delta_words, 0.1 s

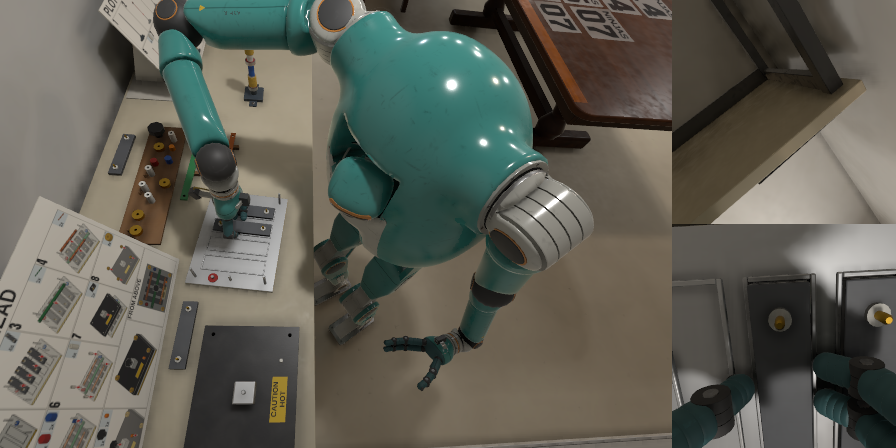R -158 753 411, 3 100 -1, 7 1 100, 33, tips 0 -26 145, 12 25 146, -12 25 146. L 294 934 118, -92 -14 -36, 37 -58 -72, 126, tips 0 75 145, 12 -74 147, -12 -74 147. Base. Camera 1544, 10 86 49, 99 -12 0

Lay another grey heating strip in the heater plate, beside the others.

R up 12 cw 2 open 1t500500500i500501500m500501500 L right 0 B500500500
